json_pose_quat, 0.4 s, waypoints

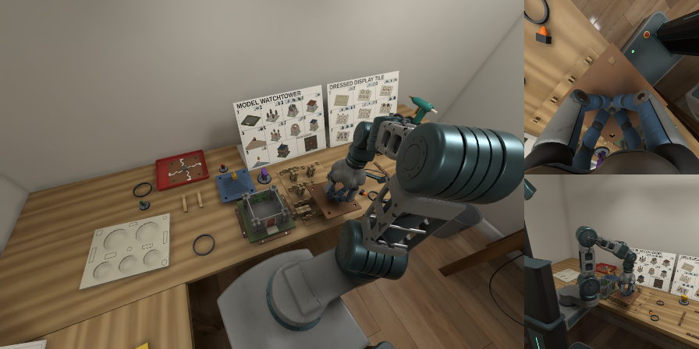R 257 -300 103, 2 9 -100, 12 99 9, 16, tips 0 -16 156, 17 0 157, 0 20 157, -18 0 157. Base. Camera 8 128 705, 57 -30 -76, -46 -89 0
{"arm": {"position": [0.257, -0.300, 0.103], "rotation": [0.006, 0.062, 0.997, 0.047], "gripper": 0.016, "thumb": [0.000, -0.016, 0.156], "index": [0.017, 0.000, 0.157], "middle": [0.000, 0.020, 0.157], "ring": [-0.018, 0.000, 0.157]}, "base": [0.000, 0.000, 0.000]}

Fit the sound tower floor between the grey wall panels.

{"arm": {"position": [0.258, -0.298, 0.125], "rotation": [0.001, 0.063, 0.998, 0.001], "gripper": 0.002, "thumb": [0.000, -0.004, 0.150], "index": [-0.003, 0.000, 0.146], "middle": [0.000, -0.002, 0.145], "ring": [0.004, 0.000, 0.145]}}
